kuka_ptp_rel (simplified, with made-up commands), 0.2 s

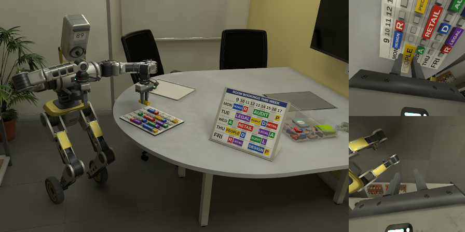R joints 115 36 -86 117 -63 97 8, 329 -98 172, 0 0 -100, 97 -25 0, 35. L joints 84 67 -69 118 -84 105 58, 372 284 89, 0 0 -100, 11 -99 0, 23. Torso joints 226. Base. Camera 1829 -867 896, -64 63 -44, 68 73 4

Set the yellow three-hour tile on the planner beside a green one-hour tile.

L: PTP_REL {A1 0.35, A2 -10.24, A3 -1.03, A4 -4.50, A5 -2.17, A6 0.34, A7 4.71}
L: GRIP(0.0)
